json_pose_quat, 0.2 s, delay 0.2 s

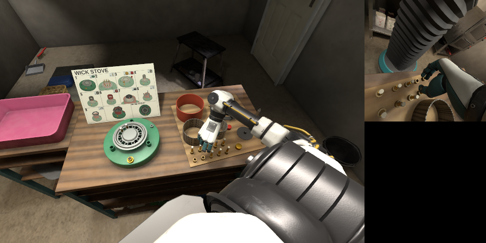R 275 -387 103, 0 5 -100, -38 92 5, 22, tips 15 29 125, 23 65 125, 6 65 125, -10 40 66, -22 39 59. Base. Head -39 52. Camera 48 -53 775, 49 -38 -79, -62 -78 0
{"arm": {"position": [0.275, -0.387, 0.103], "rotation": [0.004, -0.192, 0.981, 0.025], "gripper": 0.022, "thumb": [0.015, 0.029, 0.125], "index": [0.023, 0.065, 0.125], "middle": [0.006, 0.065, 0.125], "ring": [-0.010, 0.040, 0.066], "little": [-0.022, 0.039, 0.059]}, "base": [0.000, 0.000, 0.000], "head": [-0.674, 0.901]}

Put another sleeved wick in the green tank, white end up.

{"arm": {"position": [0.257, -0.401, 0.076], "rotation": [-0.003, -0.226, 0.974, 0.026], "middle": [0.007, 0.064, 0.125], "ring": [-0.010, 0.040, 0.065], "little": [-0.021, 0.038, 0.059]}, "head": [-0.673, 0.901]}
